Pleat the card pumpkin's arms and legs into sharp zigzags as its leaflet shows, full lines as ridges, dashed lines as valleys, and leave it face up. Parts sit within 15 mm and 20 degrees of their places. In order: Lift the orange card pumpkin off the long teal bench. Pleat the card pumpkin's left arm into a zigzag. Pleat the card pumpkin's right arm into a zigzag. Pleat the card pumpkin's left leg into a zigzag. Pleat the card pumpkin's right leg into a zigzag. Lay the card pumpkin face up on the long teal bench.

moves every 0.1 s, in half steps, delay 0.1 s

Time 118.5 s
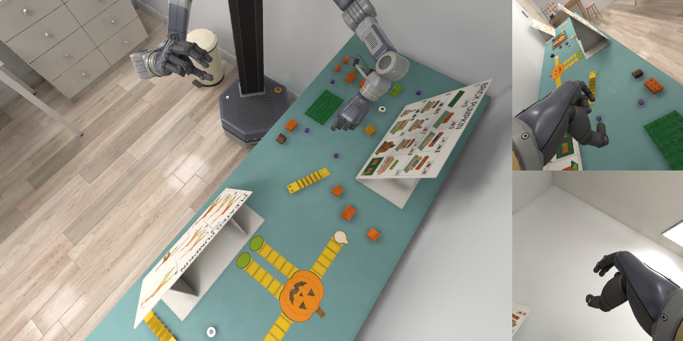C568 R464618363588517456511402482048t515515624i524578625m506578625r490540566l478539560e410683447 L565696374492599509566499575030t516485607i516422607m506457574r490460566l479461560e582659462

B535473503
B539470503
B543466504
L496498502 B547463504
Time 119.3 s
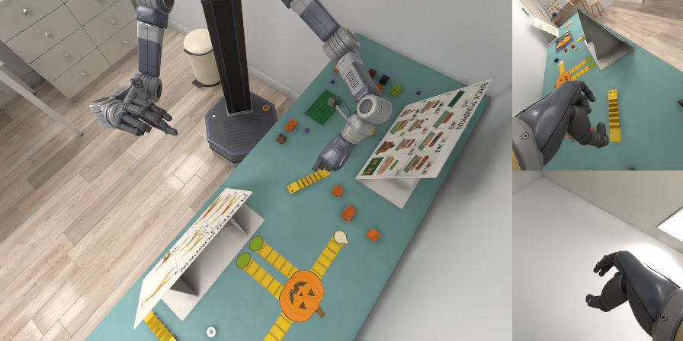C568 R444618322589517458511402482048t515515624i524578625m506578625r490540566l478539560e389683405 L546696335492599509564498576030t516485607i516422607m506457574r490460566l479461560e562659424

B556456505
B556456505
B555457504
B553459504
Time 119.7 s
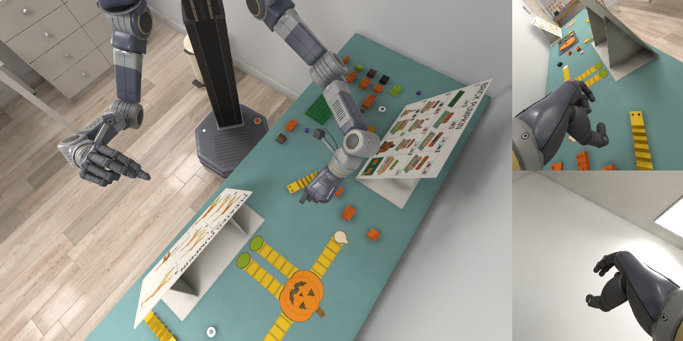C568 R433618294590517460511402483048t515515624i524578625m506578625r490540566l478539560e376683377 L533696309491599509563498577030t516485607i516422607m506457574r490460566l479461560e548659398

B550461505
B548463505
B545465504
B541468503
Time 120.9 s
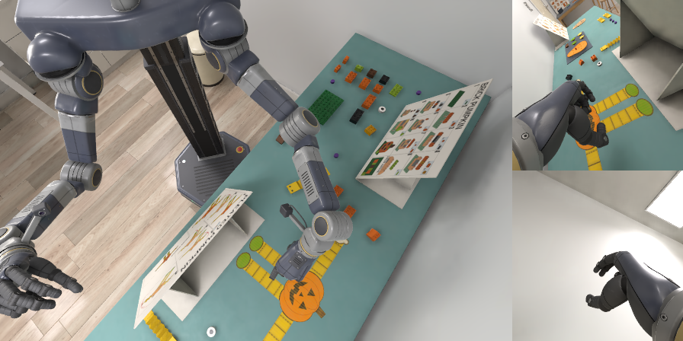C568 R411618242591517462511402483048t515515624i524578625m506578625r490540566l478539560e352683324 L511696259491599509561498579030t516485607i516422607m506457574r490460566l479461560e524659349

hold
hold
hold
hold
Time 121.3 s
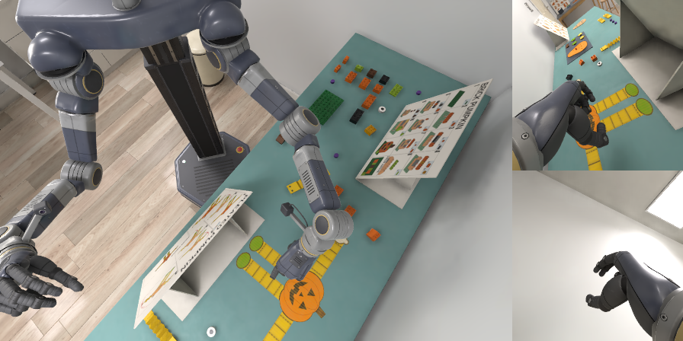C568 R411618243591517462512402483048t515515624i524578625m506578625r490540566l478539560e352683323 L512696260491599509561499579030t516485607i516422607m506457574r490460566l479461560e524659349

hold
hold
hold
hold
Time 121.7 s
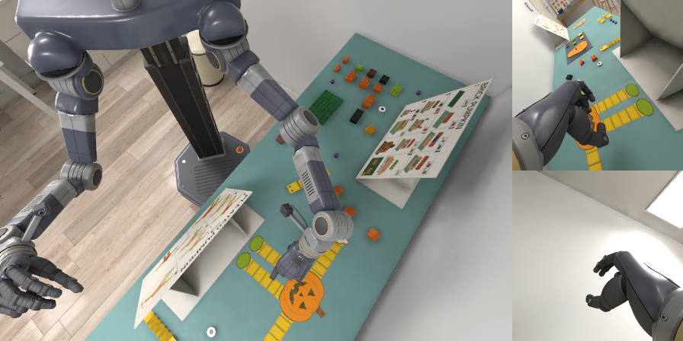C568 R411618243591517462511402483048t515515624i524578625m506578625r490540566l478539560e352683323 L512696260491599509561499579030t516485607i516422607m506457574r490460566l479461560e524659349

L498530501
L496560500
L494572500500502500500
L496570500
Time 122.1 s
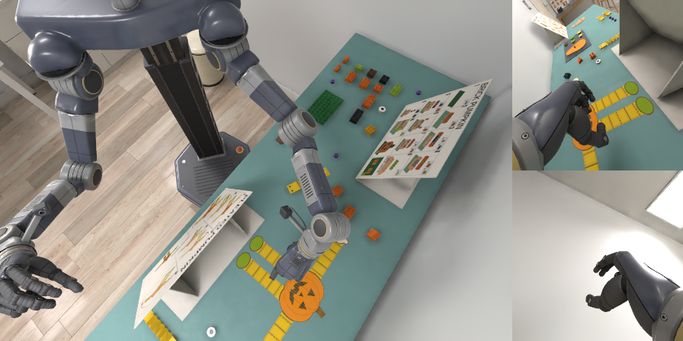C568 R411618243591517462511402483048t515515624i524578625m506578625r490540566l478539560e352683323 L511703259491599509561498579030t516485607i516422607m506457574r490460566l479461560e522662349

L496572500
L496566500
L496540502
hold
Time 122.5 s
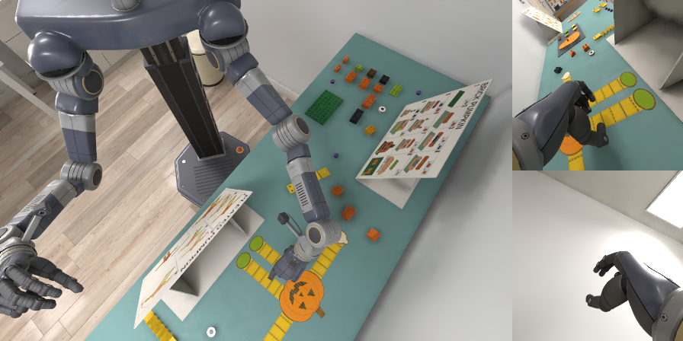C568 R411618243591517462512402483048t515515624i524578625m506578625r490540566l478539560e352683323 L510718259491599509562498578030t516485607i516422607m506457574r490460566l479461560e518666348

hold
hold
L501528502500502500500
L503554501
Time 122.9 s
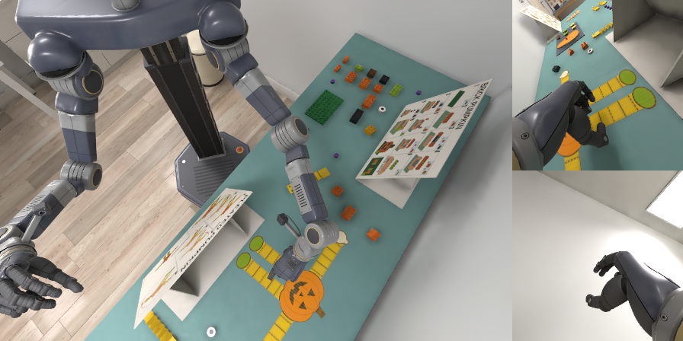C568 R411618243591517462511402483048t515515624i524578625m506578625r490540566l478539560e352683323 L510720259491599509562499579030t516485607i516422607m506457574r490460566l479461560e518667348

L501550502
L499530503
L497516503499500498500
L500510504
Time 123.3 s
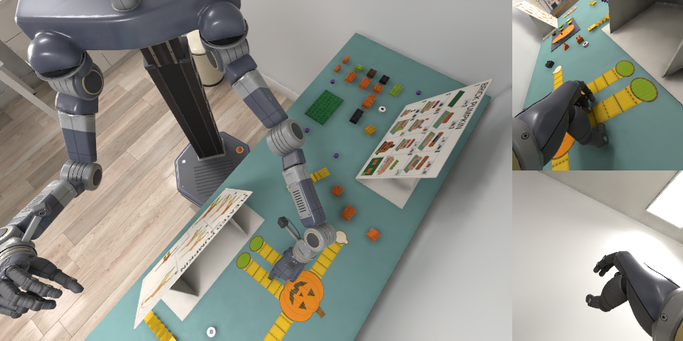C568 R411618242591517462512402483048t515515624i524578625m506578625r490540566l478539560e352683323 L511730258491599509563498578030t515485607i516422607m506457574r490460566l479461560e514668346

L500508504
L499506503
hold
hold
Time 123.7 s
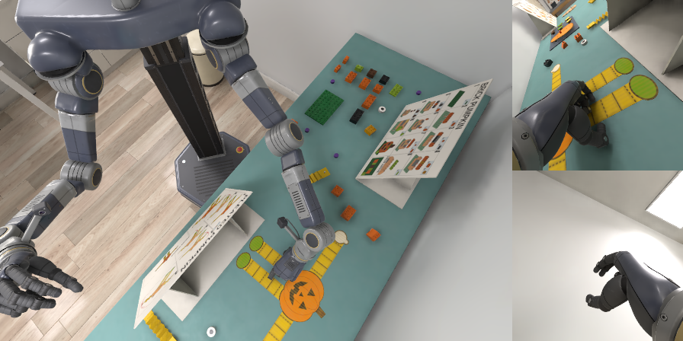C568 R411618243591517462511402483048t515515624i524578625m506578625r490540566l478539560e352683323 L511732259492599509563498578030t516485607i516422607m506457574r490460566l479461560e514668345

hold
Lt501495499i501505500
hold
Li500505500
Lt500496500i500504501
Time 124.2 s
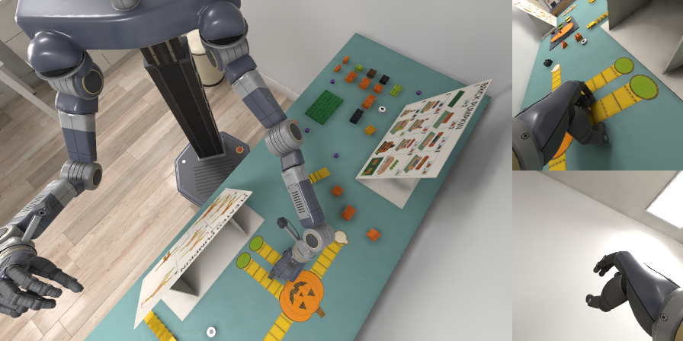C568 R411618243591517462511402483048t515515624i524578625m506578625r490540566l478539560e352683323 L511732258492599509563498578025t516482606i517426607m506457574r490460566l479461560e513668345

Lt500499500i500500501
Lt500497499i500503499m500500499r500500499l500500499
Lt500493498i501508497m500500497r500500497l500500497
Lt500490497i501511496l501500497
L500502504i502511497m500500497r500500497
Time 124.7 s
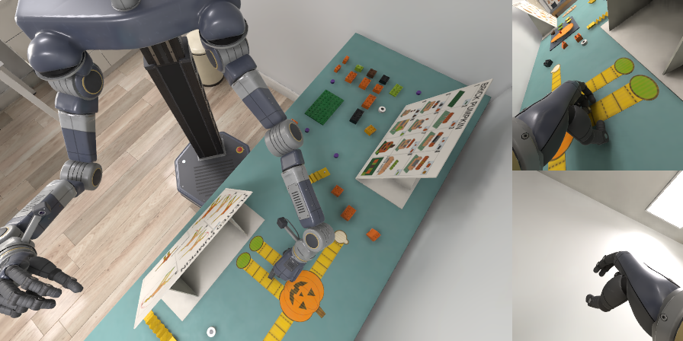C568 R411618243591517462511402483048t515515624i524578625m506578625r490540566l478539560e352683323 L511732258492599509563498578024t517480606i517426607m506457573r490460565l479461559e513668345

Lm500500497r500500497l501499497
Lm500500497
Lt500489497m500500497r500500497
Lm500500497r500500497l500500498
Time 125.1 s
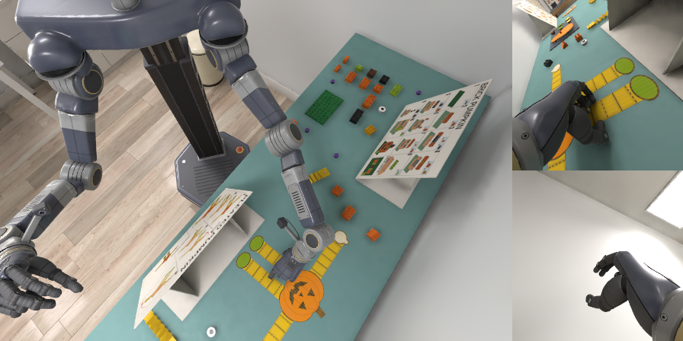C568 R411618243591517462511402483048t515515624i524578625m506578625r490540566l478539560e352683323 L511732258492599509563498578024t517480606i517426607m506456569r490460561l479460555e513668345

L500498504
L500490504m500500497r500499497l500500498
L500482504
L497472503
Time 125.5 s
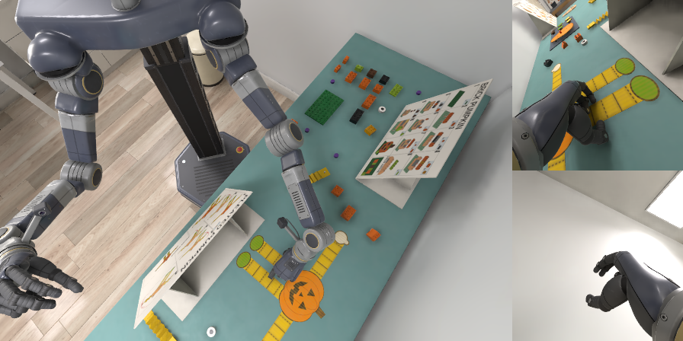C568 R411618243591517462511402483048t515515624i524578625m506578625r490540566l478539560e352683323 L511731258492599509563498578023t516480607i517427608m506456566r490460559l479460553e514668345

L499460503m500499498r499499499l500499499e514486503
L499446503
L499436503
L500432504r500499499l500499499
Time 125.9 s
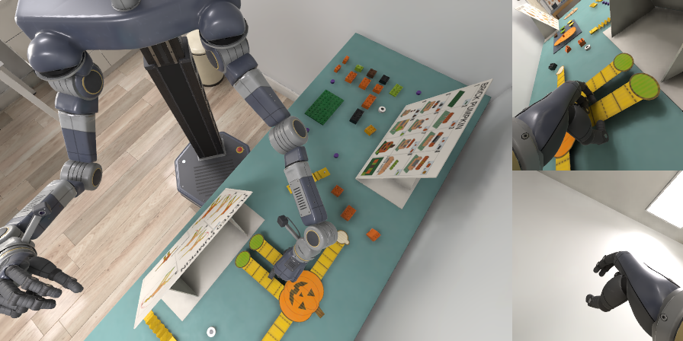C568 R411618243591517462511402483048t515515624i524578625m506578625r490540566l478539560e352683323 L511723258492599509563498578024t516480607i517427608m506456563r490459557l478459552e517667347

L502426506
L503422507
L504418509
L506414508e518464497
